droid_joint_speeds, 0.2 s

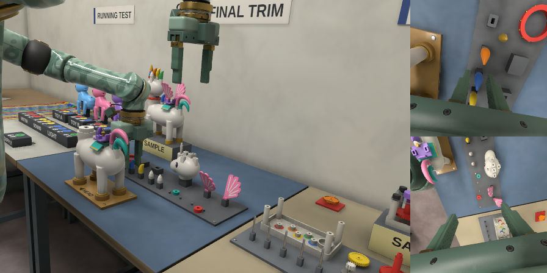R joints 122 40 -107 100 -104 104 -62, 481 -193 302, 0 0 -100, 100 -7 0, 76. L joints 76 10 -91 74 100 -96 1, 494 20 40, 0 0 -100, 100 -7 0, 28. Torso joints 340. Base. Camera -50 -652 355, 77 59 -25, 62 -78 8

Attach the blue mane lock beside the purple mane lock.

[0.00, 0.00, 0.00, 0.00, 0.00, 0.00, 0.00, 0.31, 0.00, 0.00, 0.00, 0.00, 0.00, 0.00, 0.00, 1.00, 0.000, 0.000, 0.000, 0.00]
